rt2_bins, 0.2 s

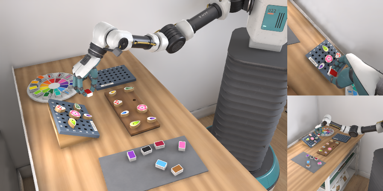R 589 -616 119, 0 0 -100, 86 -51 0, 18, tips 16 31 124, 24 64 125, 6 64 124, -10 43 57, -22 42 52. Base. Camera 1307 -133 703, -76 -28 -58, -35 94 1

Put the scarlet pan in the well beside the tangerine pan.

0 127 129 129 127 128 128 247 127 129 128 128 127 127 128 127 127 128 129 127 128 128 127 140 109 116
